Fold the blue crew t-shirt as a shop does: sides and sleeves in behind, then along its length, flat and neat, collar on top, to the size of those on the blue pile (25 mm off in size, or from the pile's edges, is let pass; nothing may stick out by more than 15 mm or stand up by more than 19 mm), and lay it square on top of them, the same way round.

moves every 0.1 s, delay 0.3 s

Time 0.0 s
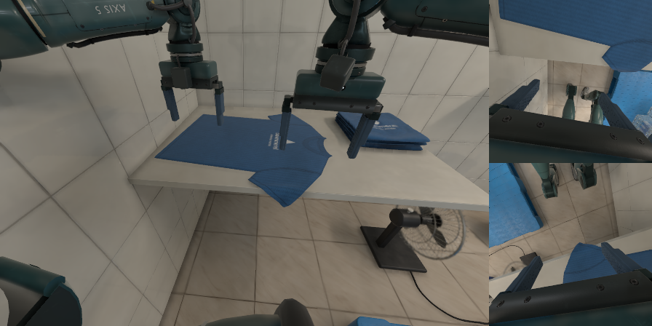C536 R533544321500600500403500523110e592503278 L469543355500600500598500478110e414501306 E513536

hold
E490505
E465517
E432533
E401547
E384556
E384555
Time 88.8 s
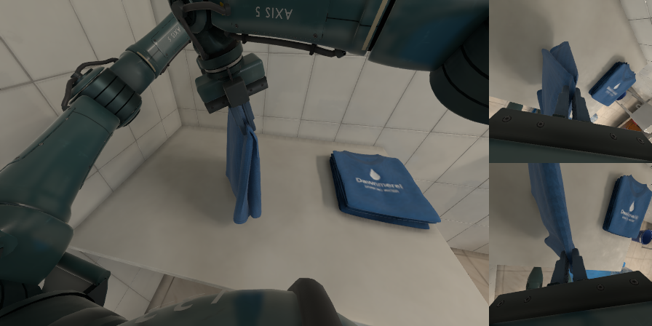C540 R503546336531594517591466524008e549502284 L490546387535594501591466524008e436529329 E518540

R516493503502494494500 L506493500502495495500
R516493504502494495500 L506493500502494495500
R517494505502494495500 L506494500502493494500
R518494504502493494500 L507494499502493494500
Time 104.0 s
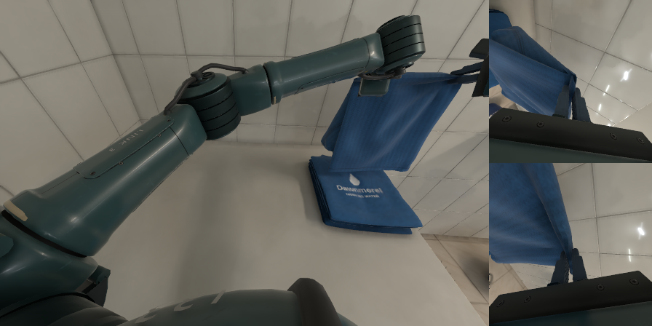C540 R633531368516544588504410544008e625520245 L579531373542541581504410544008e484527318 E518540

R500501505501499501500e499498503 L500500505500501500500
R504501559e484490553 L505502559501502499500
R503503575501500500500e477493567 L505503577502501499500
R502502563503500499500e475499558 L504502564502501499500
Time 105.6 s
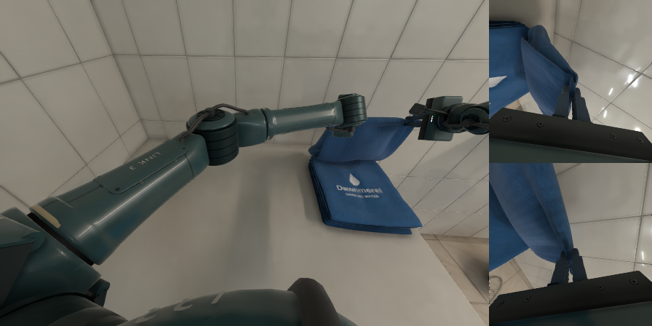C540 R633567381515549586505413549008e620532260 L579566386542546578504413549008e485543320 E518540

hold
hold
L500499500
hold
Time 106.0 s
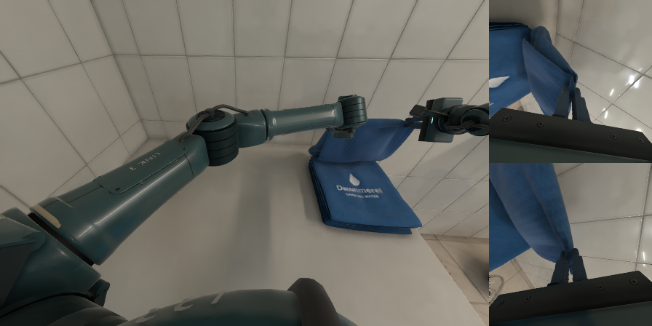C540 R633567381515550585505413550008e620532260 L579566386542547578504413550008e485543320 E518540

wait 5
R499501497 L500502497
R499503495499500500500 L499504494499499501500
R500505493498500500500 L498505493
R499507491498499501500 L499506491499499501500
R499508490498499501500 L499508490498498501500
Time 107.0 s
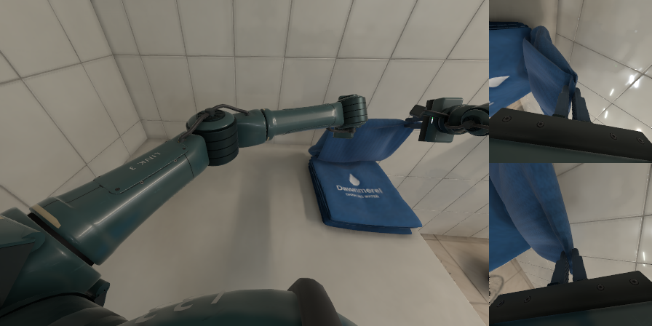C540 R633568380515550585505413550008e620532259 L579567385542547578505414550008e485543320 E518540

R499508489 L500508489498498501500
R499509488498499500500 L499509488498498501500
R500510487497499501500 L498510488497498502500
R499511487497499501500 L499510487497498502500
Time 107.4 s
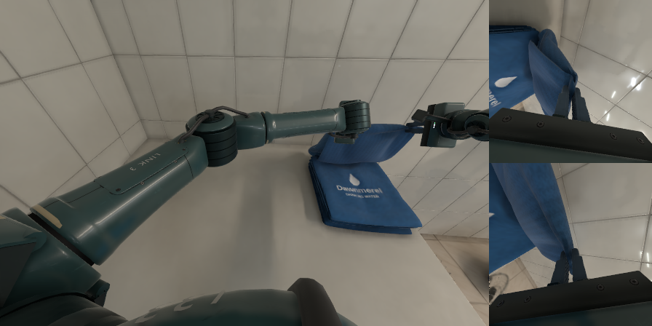C540 R632571376514553584505415553008e622532255 L579570381539550577505415552008e485544320 E518540

R499512486497499501500 L499511486497498502500
R499512485497499501500 L499513485497498502500
R499513485497499501500 L499513484497498501500
R498514485497499501500e504499490 L499513484497498501500
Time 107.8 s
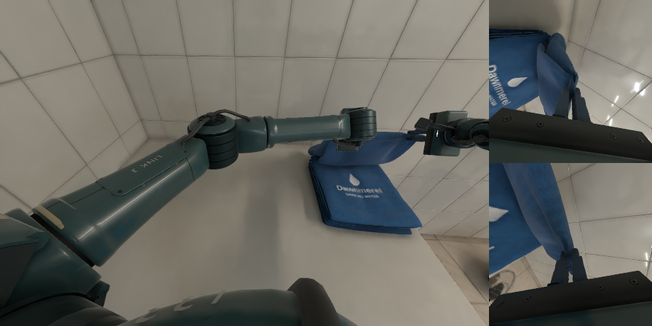C540 R632575370512556582505417556008e625533251 L578574376536554576505417556008e485545319 E518540

R498514484497499501500 L498514485497498502500
R499514484497499500500 L499515484497499502500
R499516484496500500500 L499515484497498502500
R499516485496500501500 L498515484497498502500
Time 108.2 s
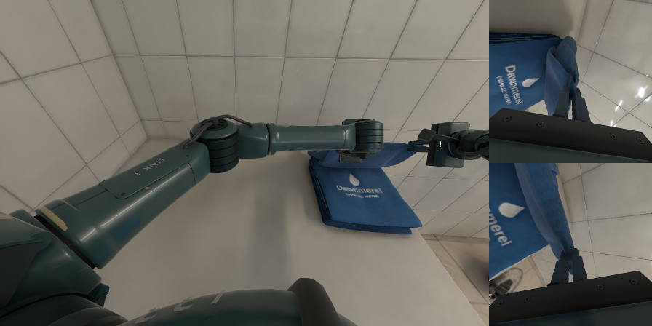C540 R631581364510560580506420559008e627533246 L578580369532558575505420560008e486547319 E518540

R499516485496499501500 L499515485497498502500
R499516485497499501500 L499516485496498502500
R499516485497500501500 L499516484496498502500
R499516485496500501500 L498516485497499502500
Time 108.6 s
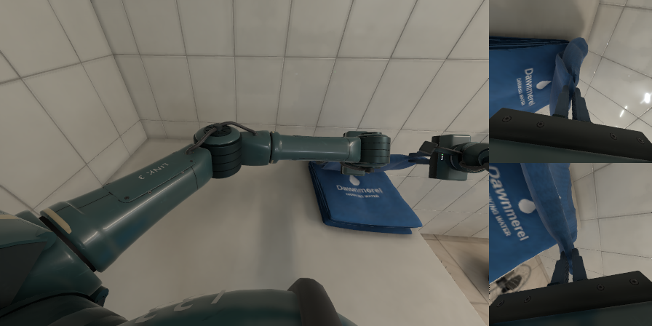C540 R631588357509564576506423564008e629535242 L577586362528562573506423563008e487550318 E518540

R498517485496499500500 L499516485497499501500
R498517486497499500500 L499516486497498501500
R499516487497500501500 L499516486497498502500
R499516487497500501500 L499516487497499502500
